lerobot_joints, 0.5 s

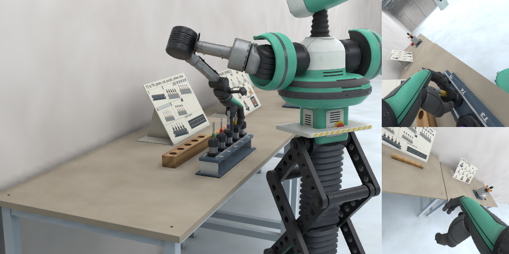R joints 130 118 -115 129 77 -71 8, 357 -421 1061, 0 1 -100, 100 9 0, 58, tips 15 10 124, 24 83 125, 6 83 125, -10 40 66, -22 40 59. L joints 117 53 -139 123 87 -21 0, 389 107 929, 0 0 -100, -44 90 0, 34, tips 15 -21 124, 24 -70 125, 6 -71 126, -10 -42 56, -22 -42 51. Torso joints 321. Base. Camera -1479 1286 1473, 86 -45 -24, -46 -89 0
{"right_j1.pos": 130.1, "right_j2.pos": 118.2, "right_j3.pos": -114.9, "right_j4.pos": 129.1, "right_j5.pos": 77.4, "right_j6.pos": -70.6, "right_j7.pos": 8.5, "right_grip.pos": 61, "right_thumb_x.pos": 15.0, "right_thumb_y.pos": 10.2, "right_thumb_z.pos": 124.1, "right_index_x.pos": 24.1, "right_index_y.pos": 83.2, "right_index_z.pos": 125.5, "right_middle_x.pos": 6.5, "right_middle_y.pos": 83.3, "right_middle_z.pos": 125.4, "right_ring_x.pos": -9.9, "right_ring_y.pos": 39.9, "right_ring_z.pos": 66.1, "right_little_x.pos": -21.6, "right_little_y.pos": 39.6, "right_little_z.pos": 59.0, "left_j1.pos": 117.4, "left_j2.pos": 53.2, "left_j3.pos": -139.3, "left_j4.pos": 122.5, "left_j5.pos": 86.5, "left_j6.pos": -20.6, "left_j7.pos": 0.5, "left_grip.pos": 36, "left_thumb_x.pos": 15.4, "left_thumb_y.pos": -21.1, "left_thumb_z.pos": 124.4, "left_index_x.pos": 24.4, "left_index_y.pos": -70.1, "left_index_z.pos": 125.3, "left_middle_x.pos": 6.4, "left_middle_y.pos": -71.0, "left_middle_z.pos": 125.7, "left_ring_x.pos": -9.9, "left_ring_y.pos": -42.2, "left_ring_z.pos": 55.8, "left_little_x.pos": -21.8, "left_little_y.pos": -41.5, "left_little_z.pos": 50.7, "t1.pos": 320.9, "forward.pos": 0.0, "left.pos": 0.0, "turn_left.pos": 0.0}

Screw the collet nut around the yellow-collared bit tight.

{"right_j1.pos": 130.1, "right_j2.pos": 118.2, "right_j3.pos": -115.0, "right_j4.pos": 129.0, "right_j5.pos": 77.3, "right_j6.pos": -70.4, "right_j7.pos": 8.4, "right_grip.pos": 61, "right_thumb_x.pos": 15.2, "right_thumb_y.pos": 10.2, "right_thumb_z.pos": 124.2, "right_index_x.pos": 24.1, "right_index_y.pos": 82.8, "right_index_z.pos": 125.3, "right_middle_x.pos": 6.4, "right_middle_y.pos": 83.4, "right_middle_z.pos": 125.2, "right_ring_x.pos": -9.9, "right_ring_y.pos": 39.8, "right_ring_z.pos": 66.2, "right_little_x.pos": -21.4, "right_little_y.pos": 39.6, "right_little_z.pos": 58.7, "left_j1.pos": 94.6, "left_j2.pos": 53.6, "left_j3.pos": -111.6, "left_j4.pos": 106.9, "left_j5.pos": 120.6, "left_j6.pos": -49.6, "left_j7.pos": -66.4, "left_grip.pos": 20, "left_thumb_x.pos": 16.5, "left_thumb_y.pos": -46.8, "left_thumb_z.pos": 116.6, "left_index_x.pos": 22.2, "left_index_y.pos": -56.5, "left_index_z.pos": 121.5, "left_middle_x.pos": 5.6, "left_middle_y.pos": -57.7, "left_middle_z.pos": 121.3, "left_ring_x.pos": -10.7, "left_ring_y.pos": -43.7, "left_ring_z.pos": 55.3, "left_little_x.pos": -21.4, "left_little_y.pos": -41.5, "left_little_z.pos": 50.6, "t1.pos": 321.6, "forward.pos": 0.0, "left.pos": -0.1, "turn_left.pos": 0.0}
